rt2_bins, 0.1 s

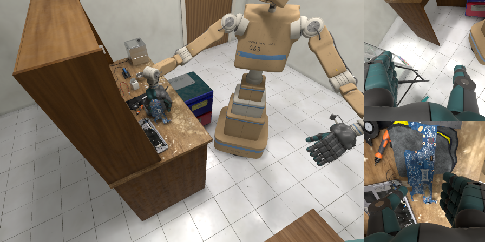R 549 -590 82, 0 0 -100, -62 78 0, 93, tips 0 -61 181, 43 58 184, 14 58 184, -14 58 184, -43 58 184. L 629 332 85, 25 -69 -68, -90 10 -43, 156, tips 0 97 180, 43 -93 183, 14 -93 183, -14 -93 183, -43 -93 183. Camera 1354 -89 953, -62 -26 -74, -32 95 -7

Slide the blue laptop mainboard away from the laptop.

0 130 129 126 128 128 128 102 128 128 128 128 128 128 128 128 128 128 128 128 128 128 128 128 128 128 128 128 128 0 128 128 128 128 128 128 128 128 128 128 128 128 128 128 128
